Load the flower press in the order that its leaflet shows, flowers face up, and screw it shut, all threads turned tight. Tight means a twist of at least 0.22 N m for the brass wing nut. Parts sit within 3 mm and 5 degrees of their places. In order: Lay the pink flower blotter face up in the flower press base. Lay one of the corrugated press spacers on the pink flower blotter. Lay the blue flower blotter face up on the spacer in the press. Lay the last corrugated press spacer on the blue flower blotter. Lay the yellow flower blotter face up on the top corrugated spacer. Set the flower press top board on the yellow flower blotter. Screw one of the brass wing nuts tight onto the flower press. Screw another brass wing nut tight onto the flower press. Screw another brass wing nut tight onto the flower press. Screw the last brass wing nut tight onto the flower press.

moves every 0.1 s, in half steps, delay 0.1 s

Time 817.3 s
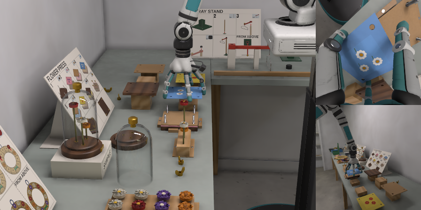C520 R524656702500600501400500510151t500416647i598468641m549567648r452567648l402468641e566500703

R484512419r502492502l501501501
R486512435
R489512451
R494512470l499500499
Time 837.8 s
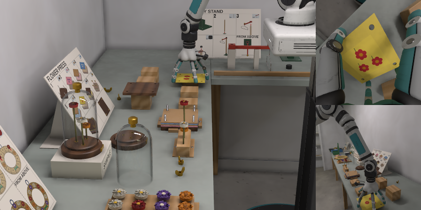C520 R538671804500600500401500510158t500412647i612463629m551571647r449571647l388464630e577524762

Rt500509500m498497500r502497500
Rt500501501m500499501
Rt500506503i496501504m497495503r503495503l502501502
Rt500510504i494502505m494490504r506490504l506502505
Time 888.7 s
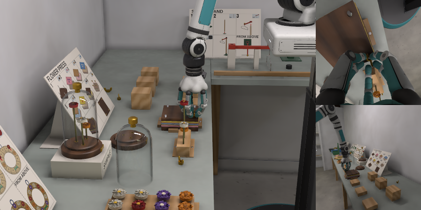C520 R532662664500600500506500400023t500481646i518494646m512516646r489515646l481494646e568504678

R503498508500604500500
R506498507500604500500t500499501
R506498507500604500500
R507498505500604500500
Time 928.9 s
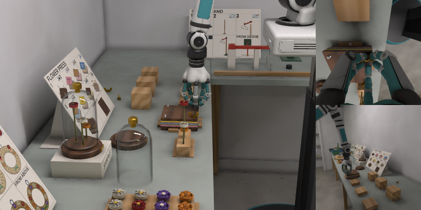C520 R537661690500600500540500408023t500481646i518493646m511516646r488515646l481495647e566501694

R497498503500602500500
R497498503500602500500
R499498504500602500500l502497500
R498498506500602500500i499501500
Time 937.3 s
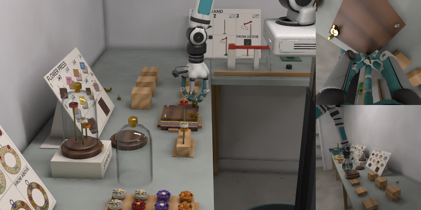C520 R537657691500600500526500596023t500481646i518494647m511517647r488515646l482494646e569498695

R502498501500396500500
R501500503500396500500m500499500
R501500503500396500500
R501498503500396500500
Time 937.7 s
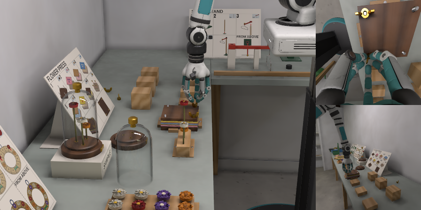C520 R537657691500600500450500586023t500481646i518494647m511516647r488515646l482494646e569498695

R504498501500394500500
R504498501500394500500
R502498501500396500500
R501498503500396500500
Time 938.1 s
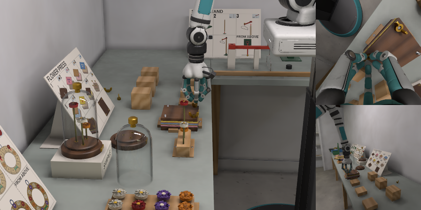C520 R537657691500600500403500524022t500481646i518494647m511516647r488515646l482494646e569498695

R501498503500396500500
R502498501500396500500
R502498501500394500500
R502498501500394500500
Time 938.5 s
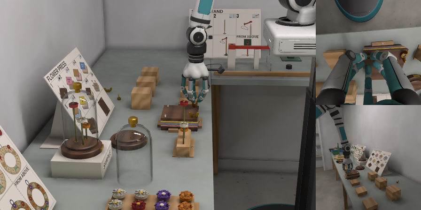C520 R537657691500600500415500447022t500481646i518494647m511516647r488515646l482494646e569498695

R503498503500396500500
R503498503500396500500
R501498503500396500500
R499500502499398502500
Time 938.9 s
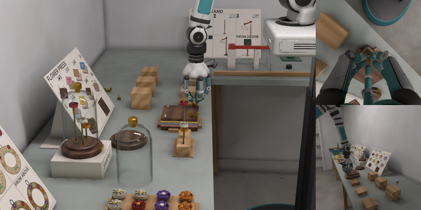C520 R537657691500600500478500402022t500481646i518494647m511516647r488515646l482494646e569498696

R499500502499398502500
R499498504500398500500
R497498503500396500500l499500500
R496500500500406500500
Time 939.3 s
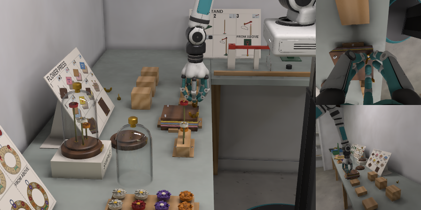C520 R536657692500600500553499415022t500481646i518494647m511516647r488515646l482494646e569498696

R498502499502428501500
R501510498499454502500
R502522501499480502500
R503522503500496500500
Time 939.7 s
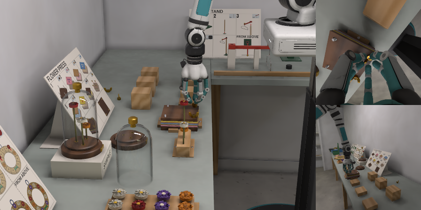C520 R535659691500600500586500449022t500481646i518494647m511516647r488515646l481494646e568499695

R504512501
Rl501501500
hold
hold
R501498503500544500500
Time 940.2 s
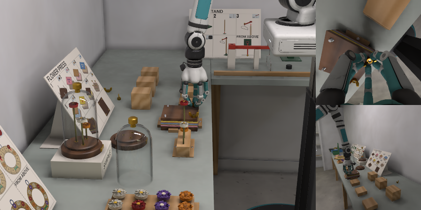C520 R535662691500600500586500449022t500481646i518494647m511516647r488515646l481493647e565502695

R500498504500588500500
R502498505500602500500
R504498506500604500500
R505498504500604500500i501503500
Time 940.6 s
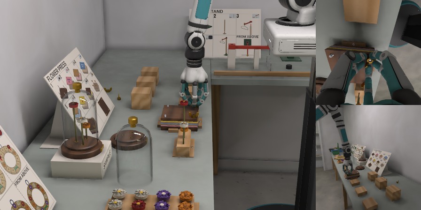C520 R535662692500600500550500413023t500481646i518492647m511516647r489516646l482494647e565502695

R507498505500604500500
R507498505500604500500r500499500
R507498503500606500500i501504499
R508498501498606499500
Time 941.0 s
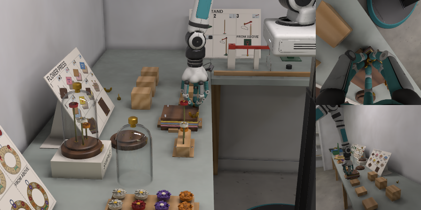C520 R536662692500600500473500404023t500481646i518493647m511516647r488516647l482494647e566501696

R508498501497604501500r501499500
R506498500500604500500
R507498498500604500500i501503500
R505498498500604500500
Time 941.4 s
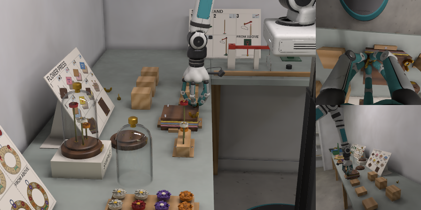C520 R537662692500600500412500452023t500481646i518494646m511516647r489517647l482494647e566501696

R505498498500602500500r501498499
R503498497498600499500
R503498497498600499500r500497499
R503498497500600500500
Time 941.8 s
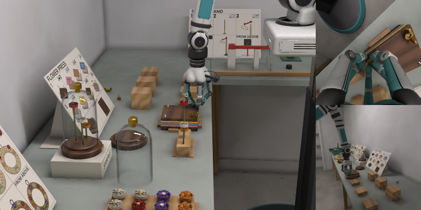C520 R538662691500600500404500528023t500481646i519495646m511516647r489517647l482494647e566501695

R501500496500598500500i501502500
R501500496500600500500r500497499
R501498496500602500500i500501501
R499498497499602502500
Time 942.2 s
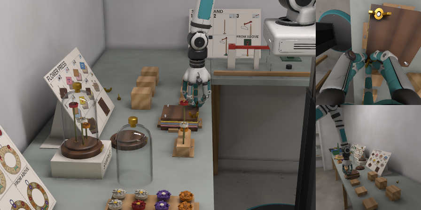C520 R538662690500600500449500586023t500481646i519495646m511516647r489516647l482494647e566501694

R498498499499604502500
R498498499498604499500
R500500500498578499500i499500499r499497498
R502500501500534500500
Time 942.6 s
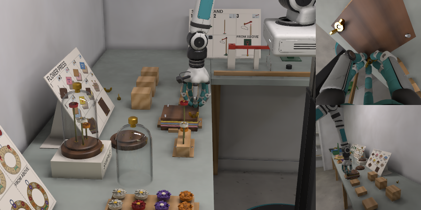C520 R537662689500600500525500597023t500481646i519495648m511516647r489516647l482494647e566501694

Rr499497499
R502498501500500500500
hold
R504490501500488500500
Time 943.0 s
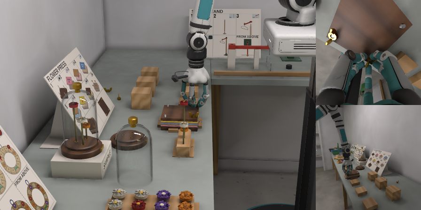C520 R537662689500600500540500592023t500481646i519494647m511516647r489516646l482494647e566501694

R505478504500468500500
R503474508500444500500r499497499
R500480511499420502500i500499500r500499500
R500490511500404500500r500502501
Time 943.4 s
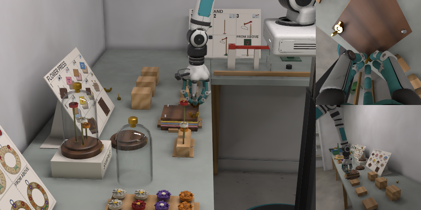C520 R537658690500600500517500599022t500481646i518495647m511516647r488513646l482494647e568499694

R500496506500398500500r501502501
R499498502500396500500
R502498501500396500500
R504498501500396500500
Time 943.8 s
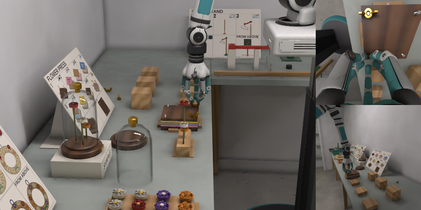C520 R537657691500600500444500583022t500481646i518494647m511516647r489515647l482494647e569498695

R501498503500396500500
R501498503500396500500
R502498501499396502500
R502498501499394502500
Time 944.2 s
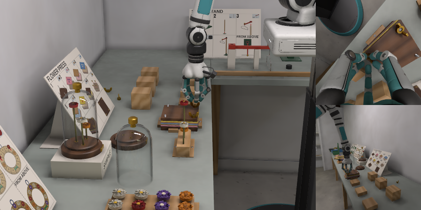C520 R537657691500600500402500519022t500481646i518494647m511516647r489515647l482494647e569498695

R503498503500394500500
R503500503502396501500
R502500501502396501500
R503498499500396500500
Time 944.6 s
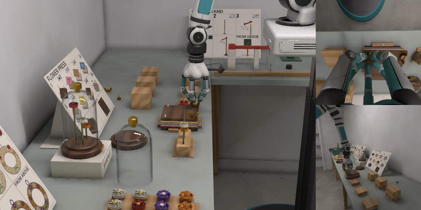C520 R537657691500600500418500442022t500481646i518494647m511516647r489515647l482494647e569498695

R501498498500396500500
R501498498500396500500
R503498497500396500500
R505500498500408500500
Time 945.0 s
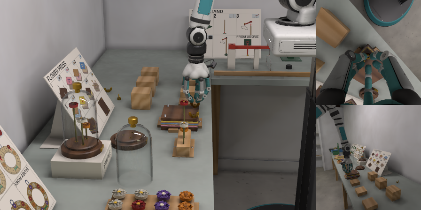C520 R537657691500600500484500401022t500481646i518494647m511516647r489515647l482494647e569498695

R505502498499428502500
R504510500499452502500
R504522501
R502524501500520500500
